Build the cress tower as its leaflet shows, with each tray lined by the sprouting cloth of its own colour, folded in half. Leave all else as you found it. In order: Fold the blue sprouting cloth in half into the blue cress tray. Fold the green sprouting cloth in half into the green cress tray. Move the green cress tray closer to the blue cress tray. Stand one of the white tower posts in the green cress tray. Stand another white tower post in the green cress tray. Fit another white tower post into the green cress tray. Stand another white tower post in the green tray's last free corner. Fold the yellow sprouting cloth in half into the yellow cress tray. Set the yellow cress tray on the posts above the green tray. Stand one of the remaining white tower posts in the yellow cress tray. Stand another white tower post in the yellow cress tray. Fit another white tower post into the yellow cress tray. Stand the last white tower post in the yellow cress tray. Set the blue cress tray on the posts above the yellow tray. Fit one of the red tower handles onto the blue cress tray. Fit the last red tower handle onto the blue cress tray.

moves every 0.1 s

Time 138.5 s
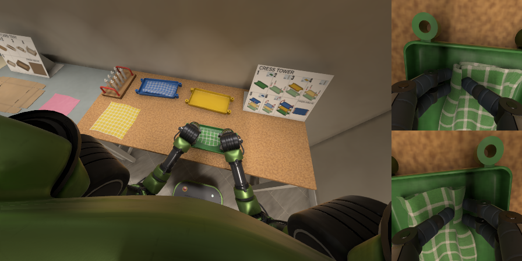C562 R542689325501600505477505403008t500489645i512515646m488513647e560655224 L497689334501600504522496598011t500515645i512486647m488487646e442655249

Rt500505500i500495500m500495500 Lt500496500i500505500m500505500
Rt500505500i500495500m500495500 Lt500496500i500505500m500505500
Rt500504500i500495500m500495500 Lt500496500i500505500m500505500
Rt500504500i500495500m500494500 Lt500496500i500505500m500505500
Rt500499500i500495500m500494500 Lt500496500i500505500m500505500
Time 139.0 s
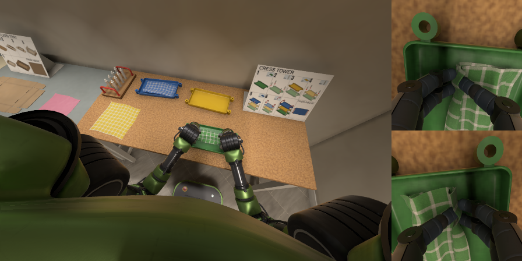C562 R542689325500600505477505403000t500493646i512510647m488508648e560655224 L497689334501600504522495598001t500510645i512491647m488492647e442655248

Ri500494500m500493499 Lt500500501i500506500m500506500
Ri500493499m500492499 Li500507499m500507499
Ri500493499 Lt500500499i500508499m500507499
Ri500498499m500497499 Lt500491496i500508496m500507496
Rt500514493i500489494m500488494 Lt500478489i500516491m500516491
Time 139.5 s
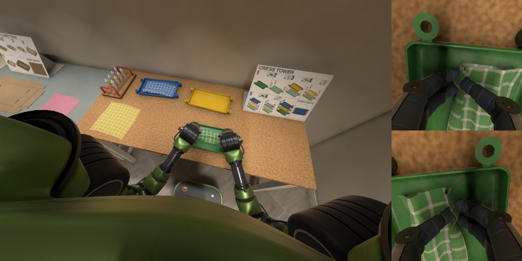C562 R542689325500600505477505403000t500490646i512506647m488505648e560655225 L497689334501600504522496598000t500511646i512495647m488496647e442655249

Rt500526485i500480489m500479488 Lt500468481i500524485m500524485
Rt500533478i500473484m500473483 Lt500468479i500526484m500526484
Rt500532479i500474485 Lt500469480
Rm500474484 Lm500525485
Li500525485
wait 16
R500501500 L500500500
R501499500 L500499500
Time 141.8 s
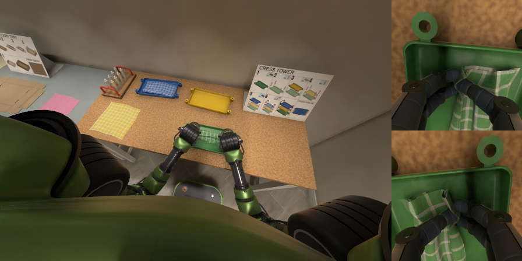C562 R542689325500600505477505403000t500492644i512505646m488504647e560655224 L497689334501600504522496597000t500508644i512496647m488496646e442655248

R501496501499500500500 L500496501499500500500
R501493501 L500493502
R501490502498500500500 L500490502499500500500
R501488502 L500488502499500500500
R501487502498500500500 L501487502498500501500
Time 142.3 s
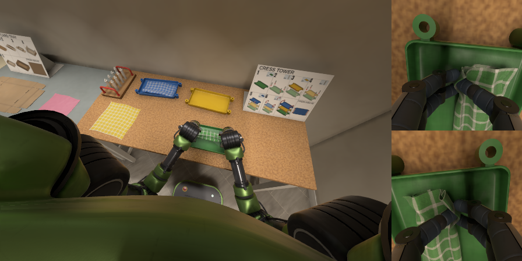C562 R542686325500600503477503403000t500492644i512505646m488504647e559655226 L497686335501600503522497598000t500508644i512496647m488496646e443655249

R501487502 L501487502
R501488502 L501488502
R501490501499500500500 L500489501499500500500
R500492500 L500491501499500500500
R500493500499500500500 L500493501
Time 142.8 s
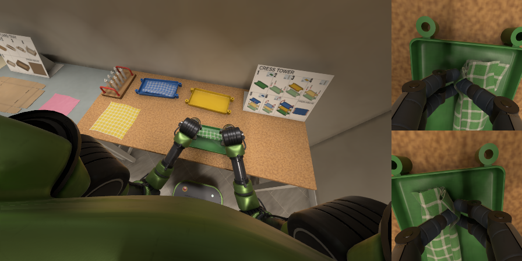C562 R542682326500600501477501403000t500492644i512505646m488504647e558656229 L498682336500600501522499598000t500508644i512496647m488496646e446656252

hold
hold
L500499499
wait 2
R500498500 L500498500
R500496500 L500497501
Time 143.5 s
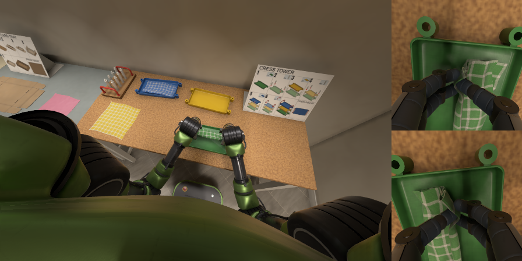C562 R542681326500600501477501403000t500493644i512505646m488504647e558656230 L498681336500600501522499598000t500508644i512496647m488496646e446656253

R500494501 L500494502
R500492502 L500492502
R501490503 L500490503
R501488504 L500488504
R501486505 L501486506
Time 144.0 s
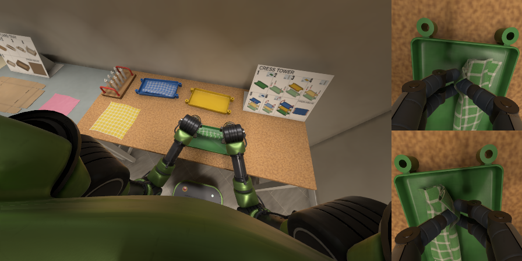C562 R543678327500600501477501403000t500493644i512505646m488504647e557656232 L498679337500600501522499598000t500508644i512496647m488496646e448656255

R501485506 L501485506
R501484506 L501484507
R502485506 L501484507
R502484507 L501484507
R502485507 L501485507
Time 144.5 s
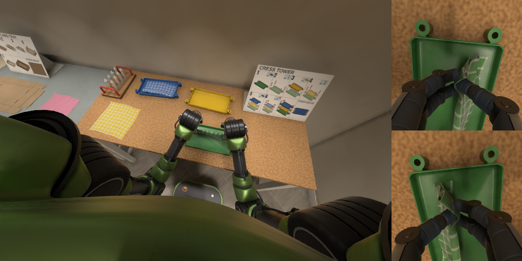C562 R543672330500600501477501403000t500492644i512505646m488504647e556656238 L498672340500600501522499598000t500508644i512496647m488496646e451656260

R501485507 L502485508
R501485507 L502485508
R501485508 L502485508
R502485509 L501485508
R502486509 L501486509
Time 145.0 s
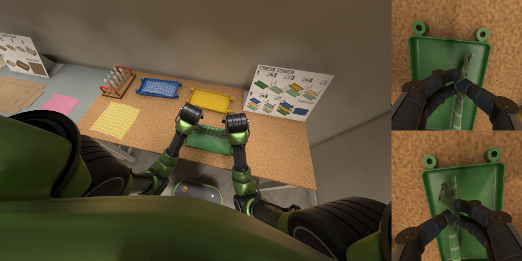C562 R545664334500600501476501403000t500493644i512505646m488504647e556653244 L501664344500600501523499597000t500508644i512496647m488496646e455653266

R502486509 L501486509
R502487508 L502487509
R502488508 L502487508
R502489507 L502489507
R501491506 L501491507
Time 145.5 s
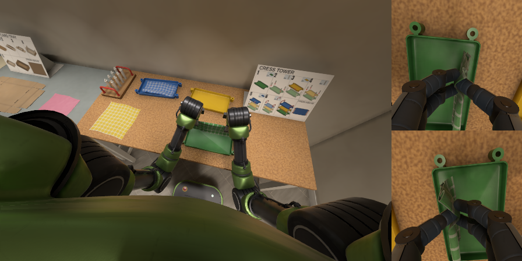C562 R546659338500600501476501403000t500493644i512505646m488504647e555652250 L502659348500600501523499597000t500508644i512496647m488496646e459652271

R501492505 L501493505
R501494503 L500495504
L500496502
R500498500
hold
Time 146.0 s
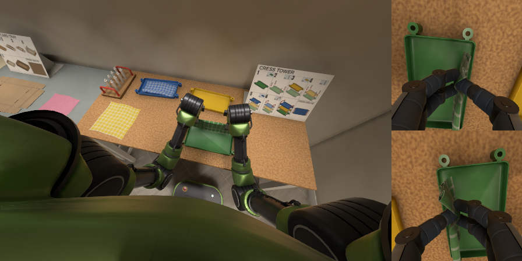C562 R546657339500600501476501403000t500493644i512505646m488504647e554652252 L502657350500600501523499597000t500508644i512496647m488496646e460652273

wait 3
R500499500 L500499499
R500498501 L500498500
R501497501 L500497501
R501496502 L501496502
R501495503 L501495503
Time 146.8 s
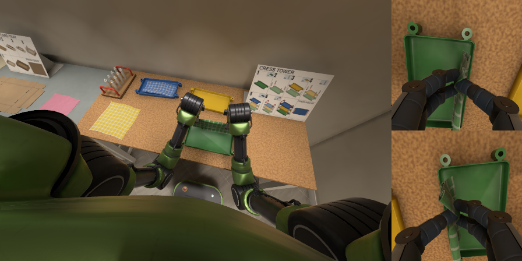C562 R547657340500600501476501403000t500493644i512505646m488504647e554651253 L502657351500600501523499597000t500508644i512496647m488496646e461652274

R501494504 L501494504
R501494504 L501493504
R501493505 L501493505
R501493506 L501493506499499500500
R502493507 L501493507
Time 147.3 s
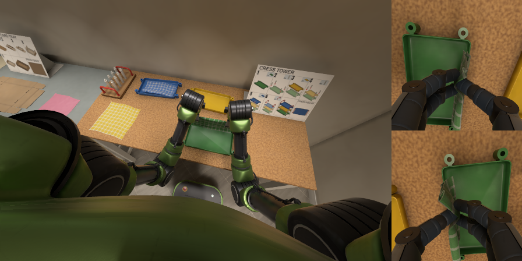C562 R547654342500600501476501403000t500493644i512505646m488504647e554651257 L503654353500600500522500597000t500508644i512496647m488496646e462651277

R502495507 L501494508
R502496508 L502496508
R502497509 L502497509
R503498510 L502498510
R503499511 L502499511
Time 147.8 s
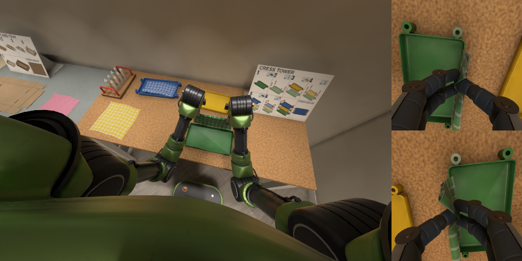C562 R548653346500600501476501403000t500493644i512505646m488504647e554650260 L503653356500600500522500598000t500508644i512496647m488496646e464650281

R503500512 L502501512
R503500513 L503501513501500500500
R503501512 L503501513
R503501511 L503501512
R503502510 L502501510
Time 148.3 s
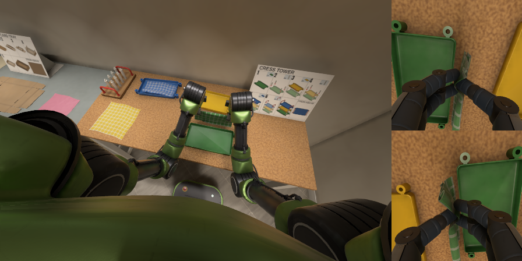C562 R549653351500600500476500403000t500493644i512505646m488504647e554648264 L505653362500600500522500598000t500508644i512496647m488496646e466649284

R502502509 L502502508
R502502506 L502502506
R501504503 L501504503
R500506500 L500506500
R500509498 L499509498
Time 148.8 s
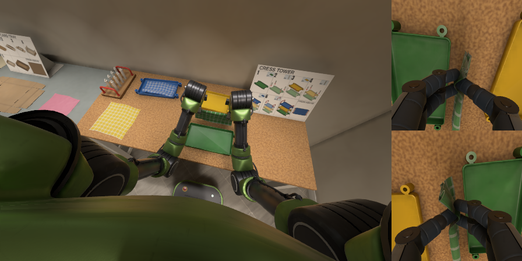C562 R550655354500600501476501403000t500493644i512505646m488504647e554648265 L505655364500600500522500598000t500508644i512496647m488496646e466648285

R500511498 L499511498
R500512497 L499512498
R500512497 L499512498
R499510497 L499510496
R499507496 L499507495501500500500
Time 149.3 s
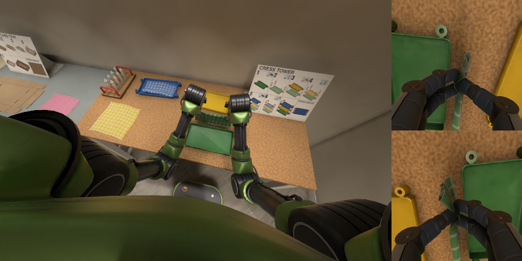C562 R550660353500600501476501403000t500493644i512505646m488504647e554649262 L505660364500600500522500598000t500508644i512496647m488496646e465649283

R499504494501500500500 L499504493
R498502491 L498502492502500500500
R498502489502500500500 L498502489
R497502487 L497502488502500499500
R497502486502500499500 L497501487502500499500
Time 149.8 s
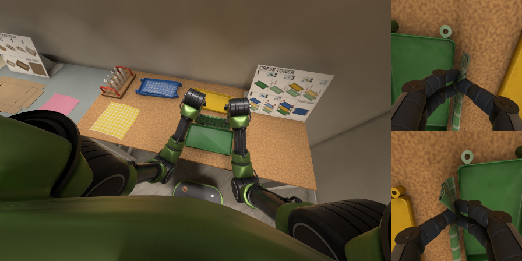C562 R549661350500600502476502403000t500493644i512505646m488504647e554650258 L504661361500600502522498598000t500508644i512496647m488496646e463650279

R497501486502500499500 L496501486502500499500
R497501486502500499500 L496501486502500500500
R497502486502500500500 L497502486502500500500
R497502487502500500500 L497503487
R497503488 L497503488502500500500
